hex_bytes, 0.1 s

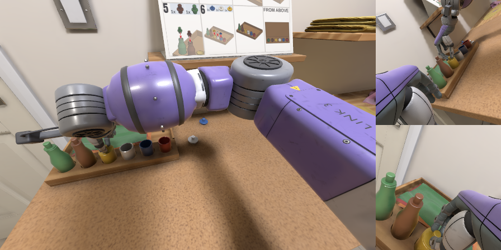R -250 285 282, -15 99 6, -43 -12 89, 7, tips 16 38 123, 23 60 124, 6 60 123, -10 43 56. L -455 272 69, 16 94 30, -44 34 -83, 51, tips 15 -14 124, 21 -80 125, 4 -80 125, -13 -81 122. Base. Head -17 36. Camera 370, 0 59 81, 100 0 0

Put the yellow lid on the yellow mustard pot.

7FE7FC822800800800FFF800800800800800800800800800800800800800800800800800800779800800800800800800800800800800800800800800800800800
